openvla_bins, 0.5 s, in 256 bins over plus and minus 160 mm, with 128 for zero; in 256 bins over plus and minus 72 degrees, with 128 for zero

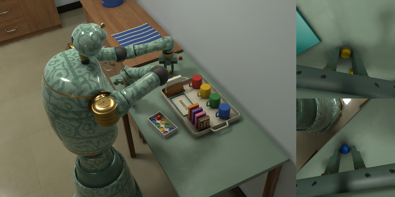R -86 20 1909, 9 73 68, 11 -68 72, 28. L 132 -173 2089, 9 73 67, 99 1 -15, 30. Base. Camera 2110, -10 -73 -67

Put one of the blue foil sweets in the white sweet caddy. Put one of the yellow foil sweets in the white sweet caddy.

128 128 128 128 128 128 50 128 128 128 128 128 128 53 128 128 128
